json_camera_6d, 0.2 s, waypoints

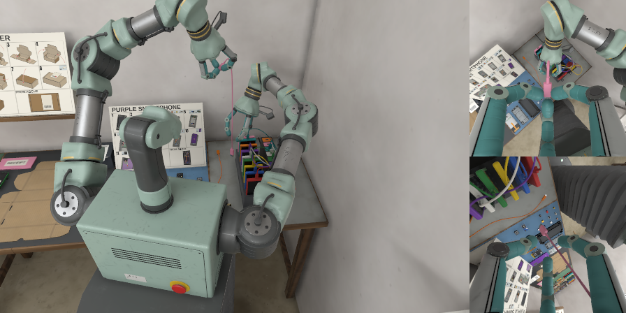R 6 -79 1136, -36 89 29, -62 0 -78, 37, tips 0 -27 147, 23 13 147, -23 13 147. L -44 -254 899, 27 39 88, 96 -8 -26, 10, tips 0 14 133, 13 -8 132, -9 -5 130. Base. Camera 1002, 2 -75 -66
{"right": {"position": [0.006, -0.079, 1.136], "rotation": [0.695, 0.459, -0.554, -0.625, 0.003, -0.781], "gripper": 0.037, "thumb": [0.000, -0.027, 0.147], "index": [0.023, 0.013, 0.147], "middle": [-0.023, 0.013, 0.147]}, "left": {"position": [-0.044, -0.254, 0.899], "rotation": [0.029, -0.918, 0.396, 0.961, -0.083, -0.263], "gripper": 0.010, "thumb": [0.000, 0.014, 0.133], "index": [0.013, -0.008, 0.132], "middle": [-0.009, -0.005, 0.130]}, "base": [0.000, 0.000, 0.000]}

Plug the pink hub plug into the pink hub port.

{"right": {"position": [0.005, -0.078, 1.136], "rotation": [0.725, 0.439, -0.530, -0.599, 0.022, -0.800], "gripper": 0.037, "thumb": [0.000, -0.027, 0.147], "index": [0.023, 0.013, 0.147], "middle": [-0.023, 0.013, 0.147]}, "left": {"position": [-0.044, -0.254, 0.898], "rotation": [0.024, -0.916, 0.401, 0.962, -0.088, -0.259], "gripper": 0.000, "thumb": [0.000, 0.011, 0.132], "index": [0.009, -0.003, 0.129], "middle": [-0.009, -0.005, 0.130]}, "base": [0.000, 0.000, -0.001]}
